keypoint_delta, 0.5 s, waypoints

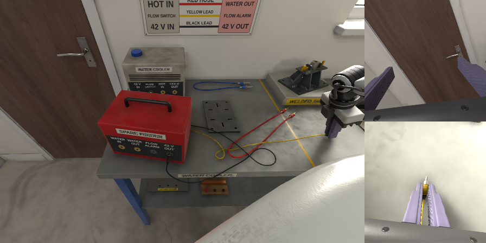R 577 490 409, 39 92 0, 0 0 -100, 11. L -426 -30 88, -36 15 92, 90 31 30, 128. Base. Head -29 46. Camera 1365, 0 72 69, 100 0 0

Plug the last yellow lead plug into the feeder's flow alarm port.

R433448499504498493506498515 L500500500
